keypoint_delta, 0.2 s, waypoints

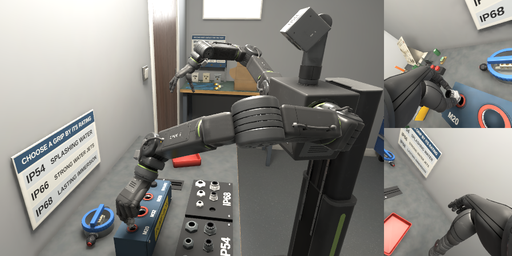R -41 275 1136, 0 100 0, -99 0 -10, 81, tips 13 -10 103, 18 89 104, 3 90 105, -11 90 102, -24 88 86. L -163 480 540, 0 100 0, 64 0 77, 6, tips 13 -27 104, 13 -54 105, 6 -38 53, -9 -35 47, -18 -35 43. Base. Camera 590, 0 38 93, 100 -1 0

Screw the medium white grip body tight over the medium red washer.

R500500500500500500500500500 L502510500496500496504500505t501489497i501511497m500500501r500500500l500500500 B500500500
